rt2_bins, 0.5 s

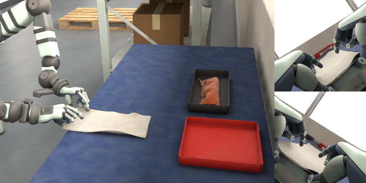R 552 -15 16, 51 42 -75, 80 7 59, 33, tips 12 9 104, 13 72 106, 5 36 63, -8 34 56. L 552 57 15, 51 -41 -75, -81 7 -59, 41, tips 12 3 104, 12 -65 105, 5 -37 62, -8 -34 55. Base. Camera 1026 -944 606, -24 87 -43, 97 24 -4

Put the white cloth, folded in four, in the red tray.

0 124 128 132 128 128 128 184 128 132 128 128 122 128 128 128 128 128 128 128 124 128 132 128 128 128 137 128 128 128 128 134 128 128 128 128 128 128 128 128 128 128
